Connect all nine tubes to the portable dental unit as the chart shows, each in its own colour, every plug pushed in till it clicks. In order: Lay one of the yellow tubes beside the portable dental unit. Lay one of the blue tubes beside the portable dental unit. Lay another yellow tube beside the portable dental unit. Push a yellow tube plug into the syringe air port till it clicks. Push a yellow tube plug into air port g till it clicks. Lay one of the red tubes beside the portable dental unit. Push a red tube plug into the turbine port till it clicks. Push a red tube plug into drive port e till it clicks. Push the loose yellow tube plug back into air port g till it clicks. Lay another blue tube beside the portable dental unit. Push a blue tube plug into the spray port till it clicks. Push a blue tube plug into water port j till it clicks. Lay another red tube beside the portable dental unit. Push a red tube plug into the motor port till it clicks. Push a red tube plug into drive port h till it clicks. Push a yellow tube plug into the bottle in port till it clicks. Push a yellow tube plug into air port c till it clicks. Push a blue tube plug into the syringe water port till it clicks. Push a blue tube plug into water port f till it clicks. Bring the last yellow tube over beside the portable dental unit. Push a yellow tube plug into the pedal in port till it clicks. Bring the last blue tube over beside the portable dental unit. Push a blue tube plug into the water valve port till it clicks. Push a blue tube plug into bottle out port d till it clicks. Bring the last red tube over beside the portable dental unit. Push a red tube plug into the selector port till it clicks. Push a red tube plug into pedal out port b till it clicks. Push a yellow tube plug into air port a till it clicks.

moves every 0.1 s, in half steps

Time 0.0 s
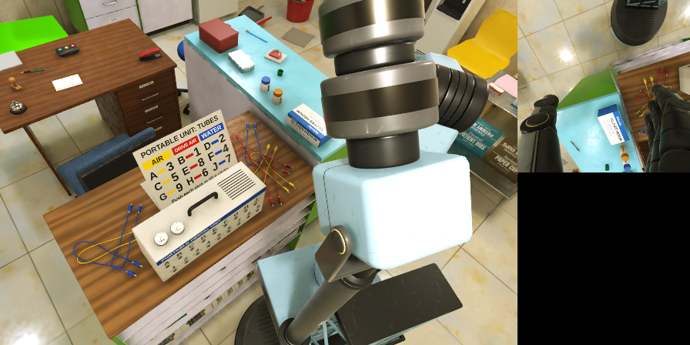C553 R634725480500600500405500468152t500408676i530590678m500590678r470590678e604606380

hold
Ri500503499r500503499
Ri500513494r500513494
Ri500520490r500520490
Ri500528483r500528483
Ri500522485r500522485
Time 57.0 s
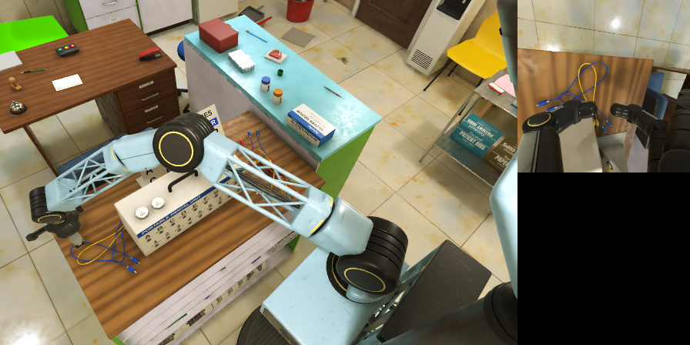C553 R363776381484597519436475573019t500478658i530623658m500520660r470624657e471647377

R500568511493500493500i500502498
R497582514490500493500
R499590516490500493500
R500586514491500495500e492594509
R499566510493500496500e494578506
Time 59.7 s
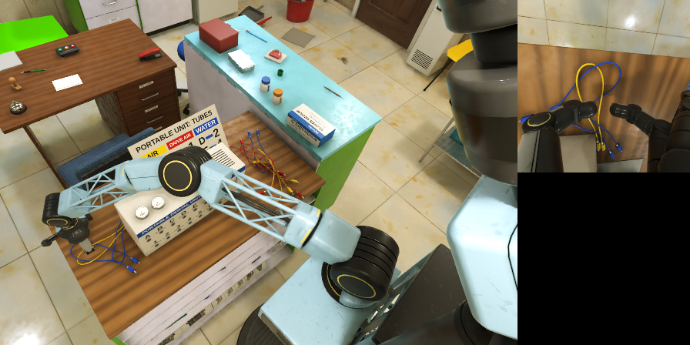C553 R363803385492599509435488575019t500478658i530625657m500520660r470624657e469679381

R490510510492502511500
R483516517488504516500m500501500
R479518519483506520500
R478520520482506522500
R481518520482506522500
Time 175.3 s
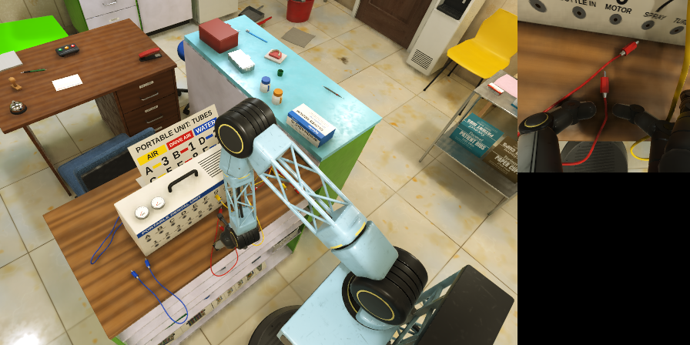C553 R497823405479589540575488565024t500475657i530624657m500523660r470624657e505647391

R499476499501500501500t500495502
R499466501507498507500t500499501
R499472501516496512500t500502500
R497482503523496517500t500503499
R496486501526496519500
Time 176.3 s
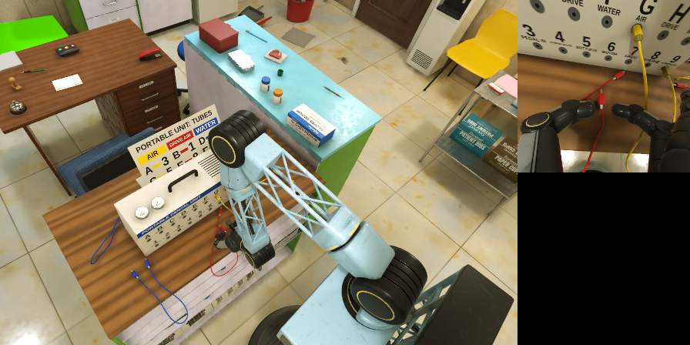C553 R496812407457565563574485566024t500475658i530624657m500522660r470624657e500659391

R499496499509498505500
hold
R501500501503500503500
hold
hold
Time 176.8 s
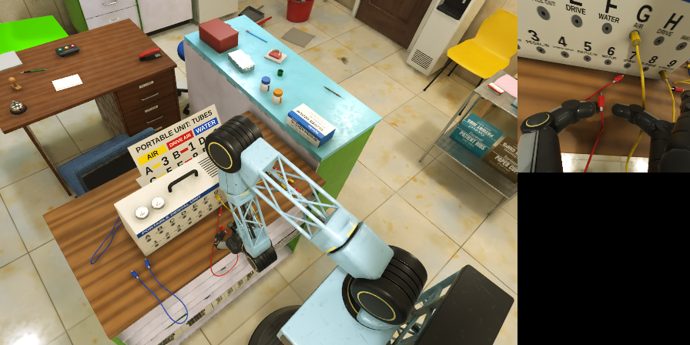C553 R495812407455561566574484565024t500475658i530624657m500522660r470624657e499662391

hold
hold
hold
R501500501
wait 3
R495514509503496503500
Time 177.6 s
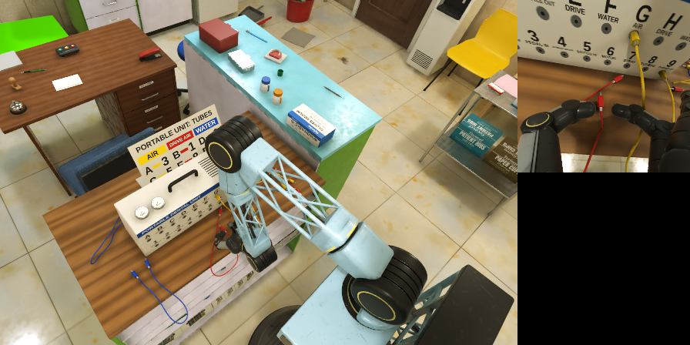C553 R495812407455561566574484565024t500475658i530624657m500522660r470624657e499662391

R490530516509494505500
R490538519509492505500
R490536516507492507500
R496532510
R500528503
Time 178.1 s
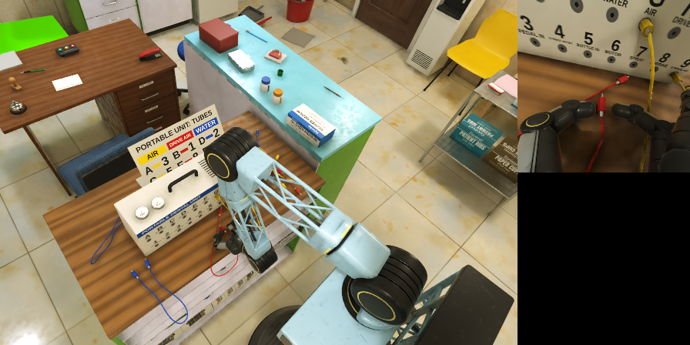C553 R493821411448554566571484569024t500475658i530624657m500522660r470624657e498676393

R500516500
R500510500501500499500t500501500m500499500
Rt500504500m500496500
hold
Rt500504501m500496501
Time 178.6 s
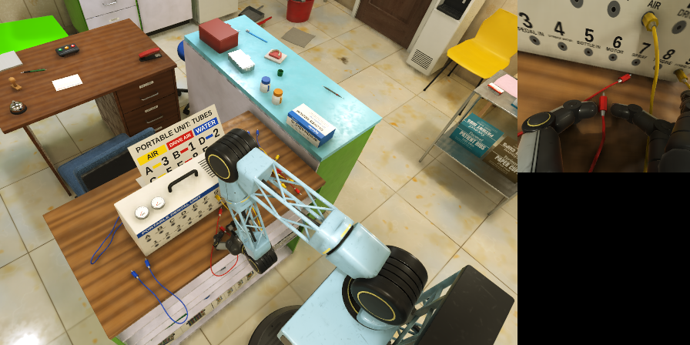C553 R492822411448554566571485569018t500478657i530624657m500520660r470625657e498677394

Rm500496501
Rt500504500m500495500
Rt500505500m500495500
R504508504m500495500
Rt500505500m500495500
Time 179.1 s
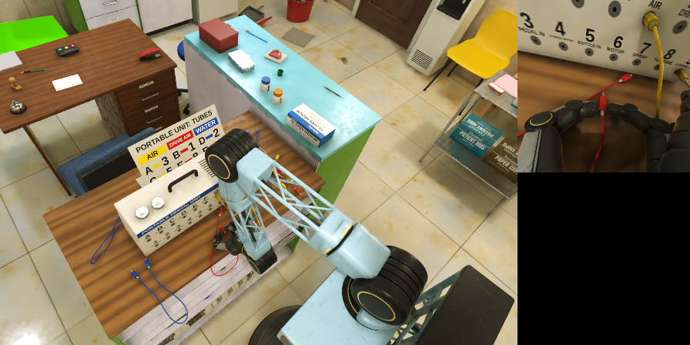C553 R492822410448554566571485569010t500480659i530624657m500514660r470625657e498677394

Rt500501499m500499499
Rt500507496i500497503m500490494r500497503
Rt500513493i500494505m500482489r500494505
Rt500517491i500493506m500476485r500493506
Ri500492506r500492506
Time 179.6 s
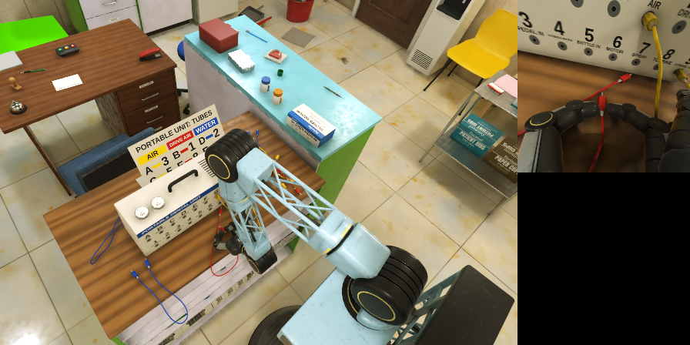C553 R493822411448554566571485569007t500481658i530620661m500512660r470622659e498677394

Ri500492506m500476484r500492506
Rt500517490i500492506r500492506
Ri500492505r500492506
R501504501i500492505
R501484501i500492505r500492506
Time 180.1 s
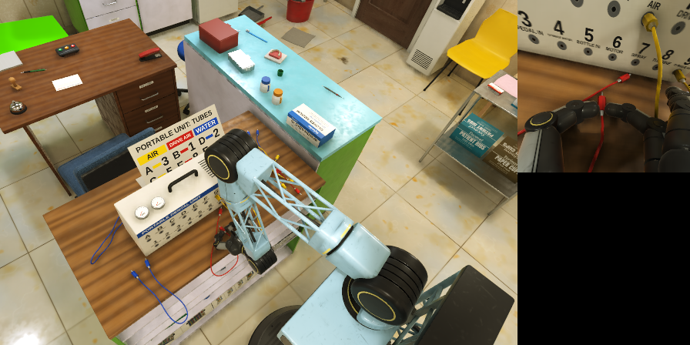C553 R493822411449554566571484568007t500481658i530607669m500512661r470618662e498677393

R500460503i500492505r500492506e500462492
R499430501t500516491i500492504m500477485r500492505e503430486
R500408500t500513493i500492504m500482489r500492505
R500400500t500509496i500493503m500487493r500492505
R500398503t500511494i500495502m500484491r500492505
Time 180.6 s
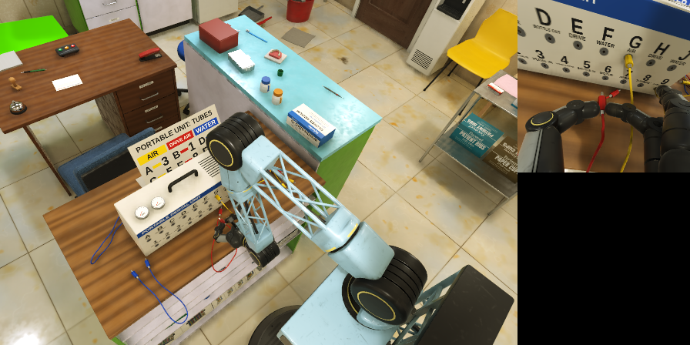C553 R493802411448554566571483569007t500482659i530596676m500512661r470605671e501656390

R501398504t500512493m500482489r500492504e532386475
R506404511t500514492i500499500m500480487r500492504e538390475
R525430535497504497500t500512493m500482489r500493503e551410496
R546460564494506497500t500514492i500501500m500480487e561434520
R557484582493506496500t500515491m500478485r500498501e563458533
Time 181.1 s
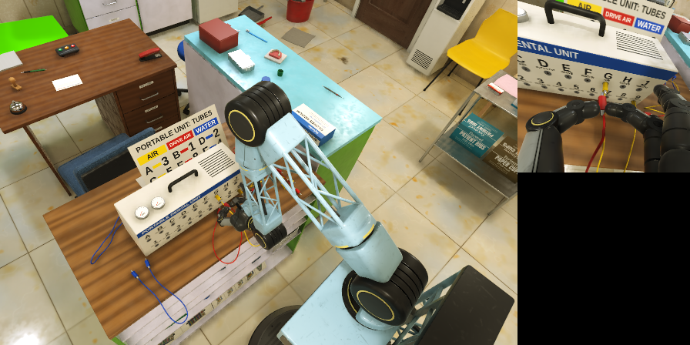C553 R498781418451556567572484567007t500482659i530593677m500512661r470595676e513630388

R557502582493508496500t500512493i500499500m500482489r500498501e557478539
R547530567496506496500t500510494i500498501m500485491r500498501e533516546
R532562550496504496500t500511494i500499500m500483490r500499500e509554548
R512586531t500510494m500485491e488586544
R500598514t500511494i500501500m500483490r500501500e477604539
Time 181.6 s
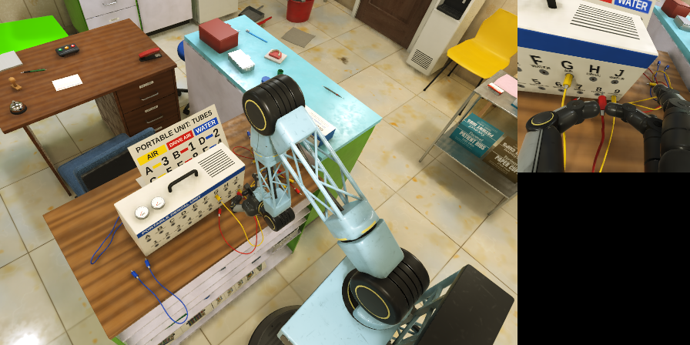C553 R509793435455560566575484565007t500482659i530592677m500512661r470593677e520638401

R493600507t500513493m500481488e472608532
R489592509t500514492i500501500m500479486r500501500e475596523
R485564516t500516490m500476484
R481534520t500517489m500474482
R486512514
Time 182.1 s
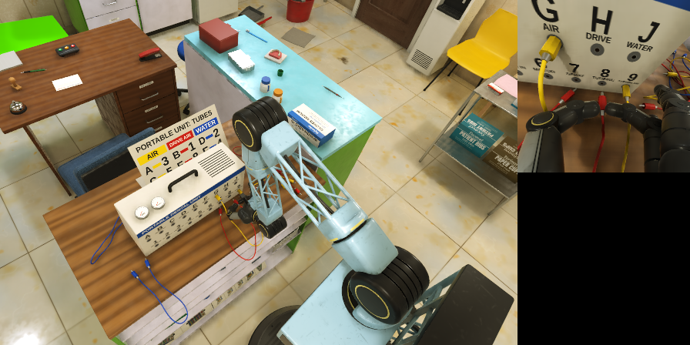C553 R505813439455560566575484565007t500482659i530594677m500512661r470594677e515659406

R493504507t500516490m500476484
Rt500513493i500498501m500481489r500498501
Rt500509495i500497501m500486492r500497501
Ri500499500r500499500
Ri500501499
Rr500502499
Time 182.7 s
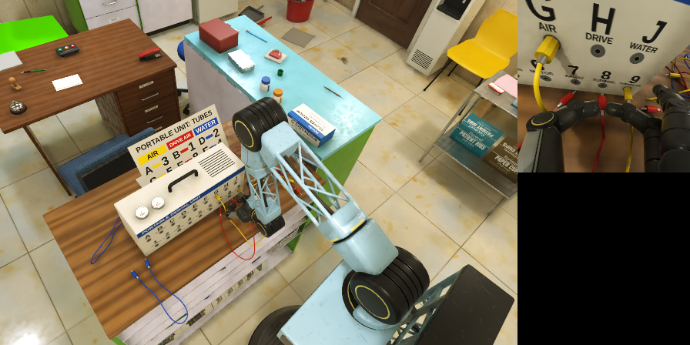C553 R504813440456560566575484565007t500482659i530592677m500512661r470592677e515659406

R499500501504502504500
R496502504507502507500
R494502506510500507500t500510494i500501500m500485491
R494500506509500505500t500509495m500486492r500501500
R496500501504502504500t500510494m500485491
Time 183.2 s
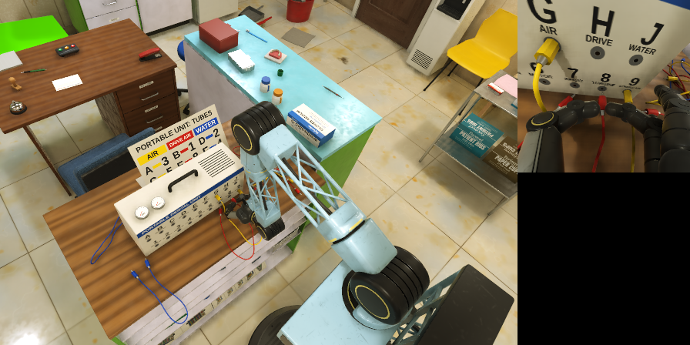C553 R503813441453554570576484563007t500482659i530594676m500512661r470594677e514664407

R499502501503502503500t500509495m500486492
hold
R500500500
hold
hold
R497500503
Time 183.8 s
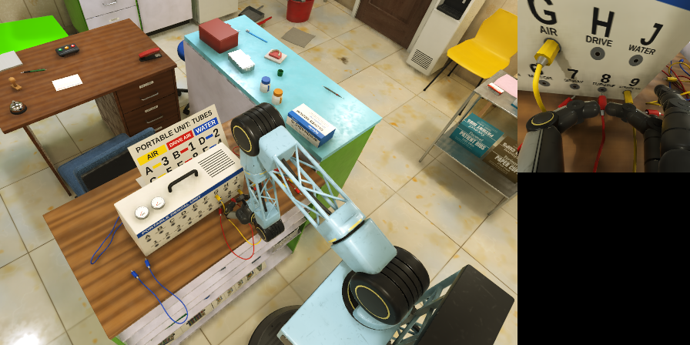C553 R503813441453553571577484562007t500482659i530594677m500512661r470594677e514665407

R493500507
R493500507
R494500506
R494500506
R494500506
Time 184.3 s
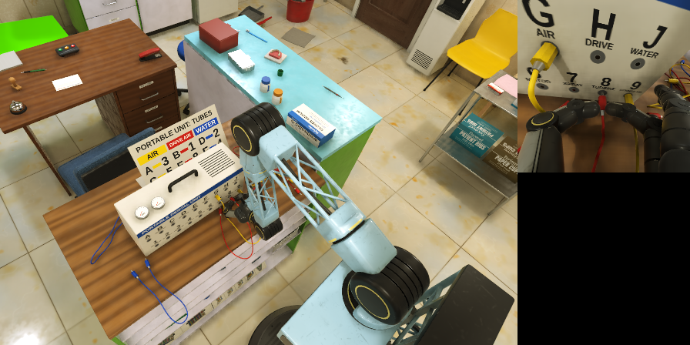C553 R502814443453553571577484562007t500482659i530594677m500512661r470594677e514665407

R493500507t500511494m500484490
R492500509t500512493m500481489
Rt500514492m500479487
Rt500515491m500477485
Rt500517490m500475483
Rm500474482
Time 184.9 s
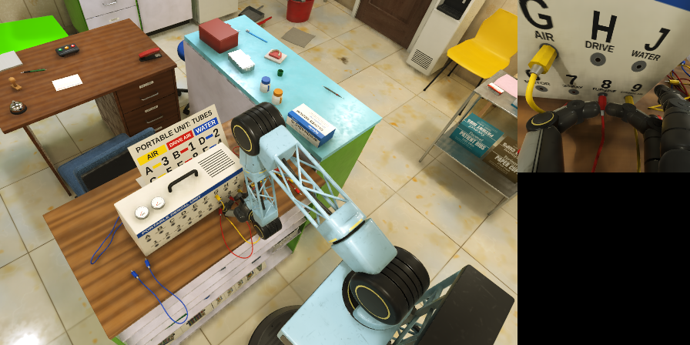C553 R501813443453553571577484562007t500482659i530594677m500512661r470594677e514664407

hold
R497500503
R499500501i500501500r500501499
Rt500513492i500508496m500481487r500508496
Rt500505496i500517491m500494494r500519490
R499500501t500499499i500527482m500504499r500521488
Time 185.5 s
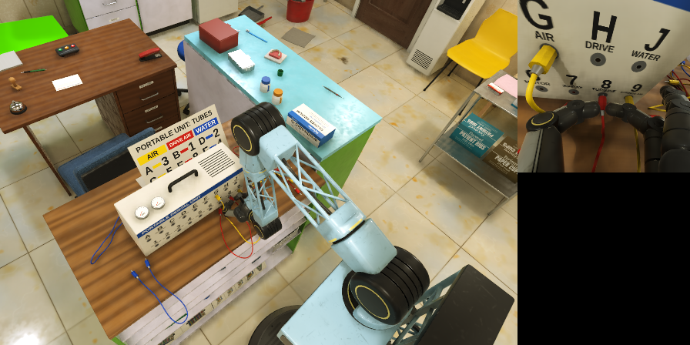C553 R501813443453553571577484562007t500482658i530606671m500513661r470608670e514664407

Rm500505499r500516489
Rt500498500i500513489m500505500r500508493
Ri500506495r500505496
Rm500501500
R501500499r500506495
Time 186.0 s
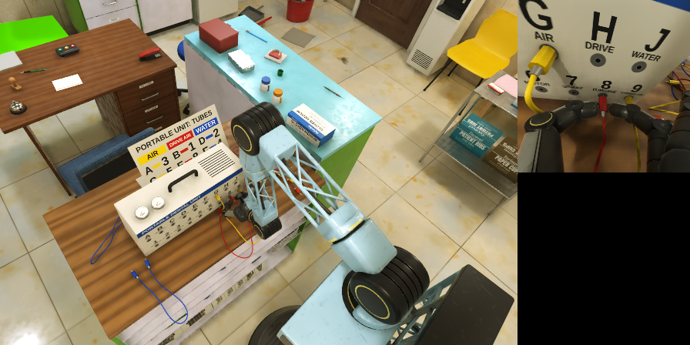C553 R501813444453553571577484562014t500481658i530625657m500518660r470619662e514664407

R507500493497500497500m500499500r500505496
R510500487493500493500r500505496
R511498483490500493500r500505496
R511502483490502493500
R508510491
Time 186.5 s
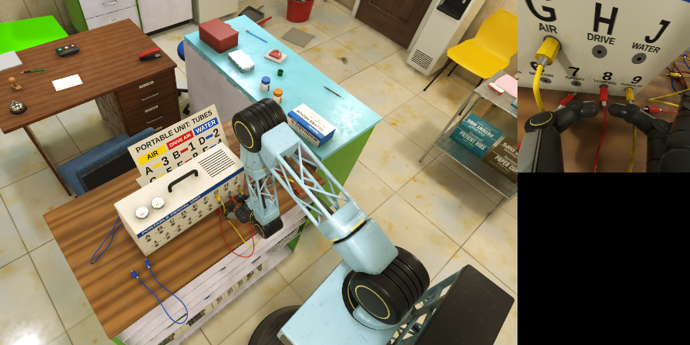C553 R503814440457560567576485563013t500480658i530625657m500517660r470624658e515660407

R504516499497500497500e493510496
R501512501e493510496
Re499504499
Rt500501500
Rt500502500m500498500
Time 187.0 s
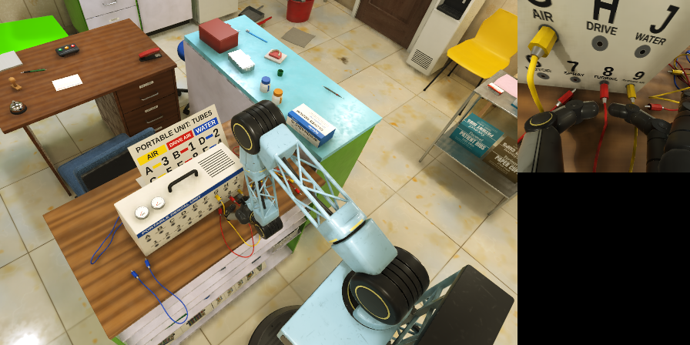C553 R504816440457561567576485563013t500481658i530625657m500517660r470625657e514662406

Rt500501500m500499500
Rt500506497i500496503m500491495r500497503
Rt500511494i500493506m500482490r500493506
Rt500514492i500493506m500479487r500493506
R496500504t500511495i500492506m500485492r500492506
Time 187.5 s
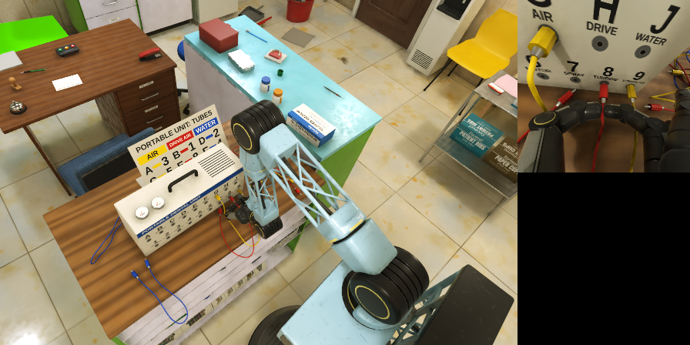C553 R504816440457561567576485563000t500487655i530618662m500507655r470618662e514661406

R492500509t500507497i500492506m500491496r500492506
R490498510t500505499i500492506m500493498r500492506
R490496513t500506498i500492505m500491497r500492505
R489496514i500492505m500492497r500492505
R486498517t500503500i500494504m500495499r500495503
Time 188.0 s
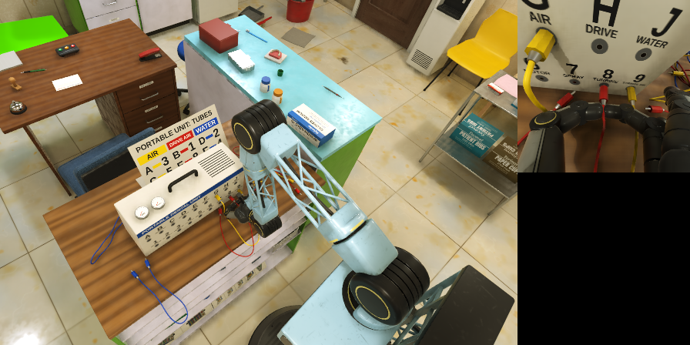C553 R503816441457561567576485563000t500488654i530606671m500507655r470606671e515661406

R482498519t500501501i500497502m500499501
R481498520t500499503i500503498m500501503r500503498
R482500522i500507495r500506496
Ri500508494m500500503r500507495
R485498519t500500503i500506496m500498501r500505496
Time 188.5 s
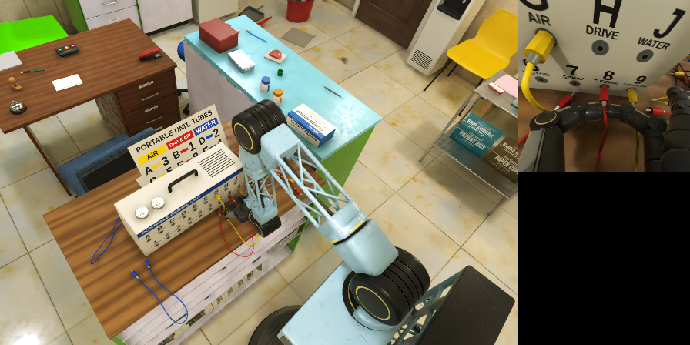C553 R502816441457561567576484563000t500489653i530611667m500508656r470611668e515661406

hold
R486498517t500500502m500497500
R493498510t500498503i500503498m500500501r500504498
R497498503t500496504i500507494m500504503r500508494
R499498501t500491504i500510492m500510503r500510492
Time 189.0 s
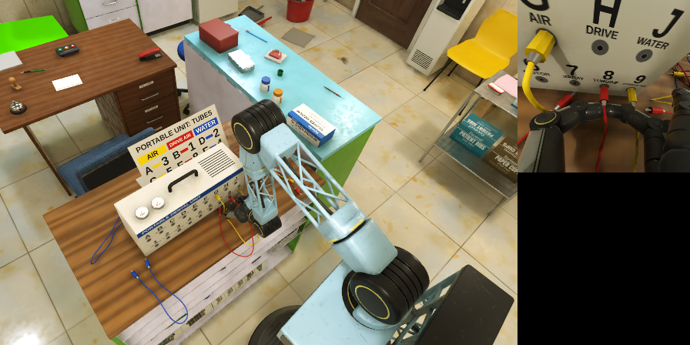C553 R503816441457561567576484563000t500488655i530618663m500510658r470618663e515661406

Rt500489504i500509493m500511503r500508493
Rt500488504m500511503
Rt500490503m500505501
Rt500491504
R499500501t500496502
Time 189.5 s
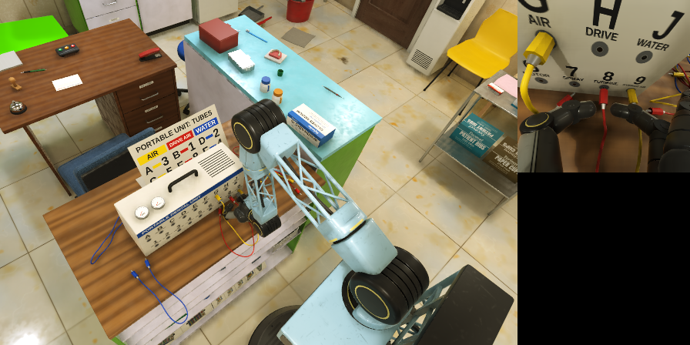C553 R502816442457561567576484563022t500475659i530625657m500520660r470624657e515661406

R505496491t500502500
R510492484t500506499m500499500
Rt500507499m500495500
hold
R500500500t500504500m500495500
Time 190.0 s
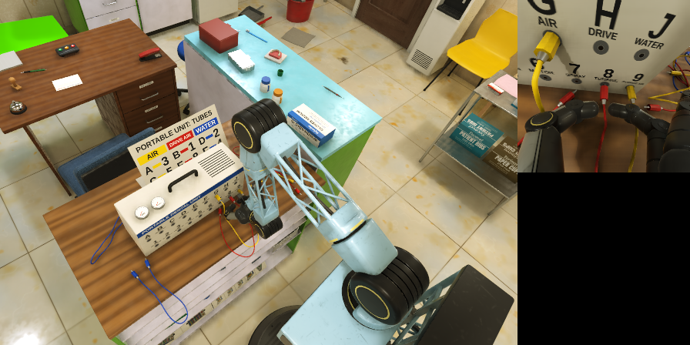C553 R503815439457561567576484563012t500481658i530625657m500516660r470624657e515660406

Rt500503500m500496500
Rt500499500m500499500
Rt500504497i500498502m500491496r500497503
Rt500501500i500499500m500499500r500501500
Rt500502499m500497499r500500501
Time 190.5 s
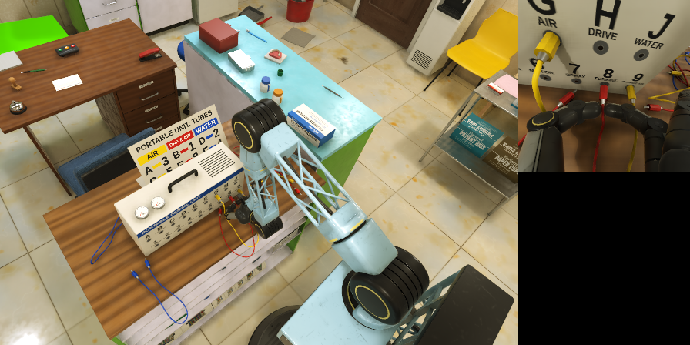C553 R504815439457561567576484563004t500484657i530622659m500511659r470624657e515660406

R494500506t500501501i500502498m500503502r500501499
R490502510i500504497m500500501
R492504511t500504500m500496501
R495504509t500500501
R492504514t500501500m500500501
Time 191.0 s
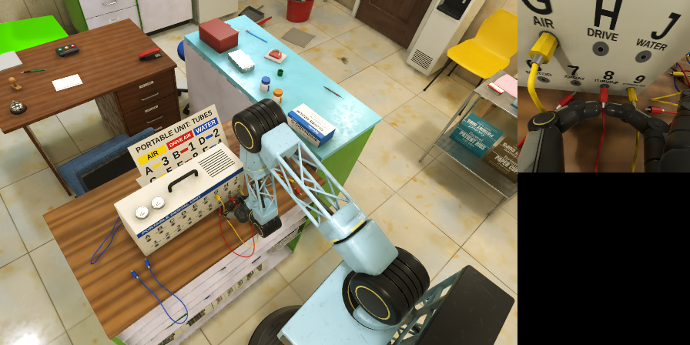C553 R503815441457561567576485563004t500484658i530624657m500511660r470625657e515660406

R489504517t500504498i500498501m500496498r500498502
R485504519i500496503m500496498r500495504
R482504522i500495504e496502496
R483502523i500496504e494500494
Ri500496503r500497502
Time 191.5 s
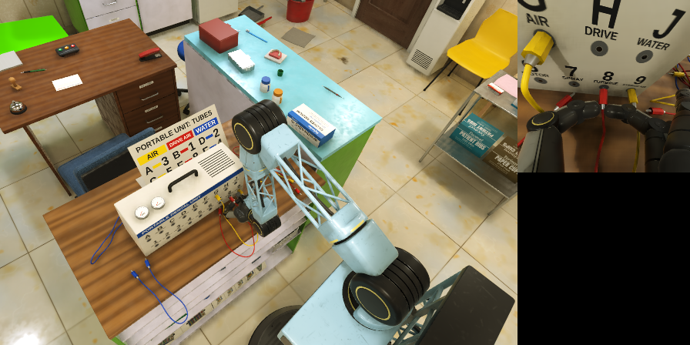C553 R502816442457561567576485563005t500483659i530620661m500511655r470619661e515661406

Rt500506497i500496503m500495501r500497503
Rt500507497r500496503
R486500514i500498502m500494501
R492500509t500505497i500501500m500497502r500500499
R497500503t500502499i500505496m500502504r500506495
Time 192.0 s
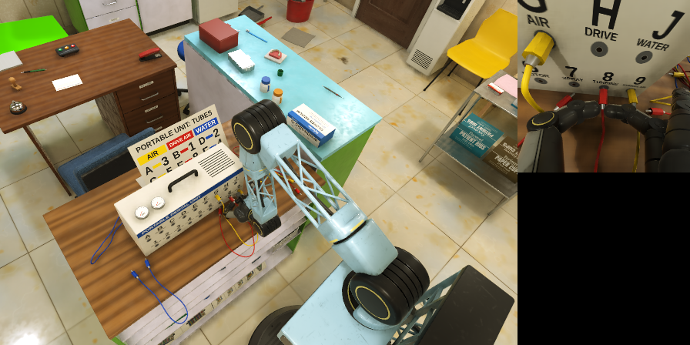C553 R502816442457561567576485563004t500483659i530617663m500510656r470616664e514661406

R499502501t500496499i500508493m500509504r500509493
Rt500495499i500505496m500510504
Rt500494499m500511504r500504496
Ri500505496m500509504
Rt500497500m500508505r500501499
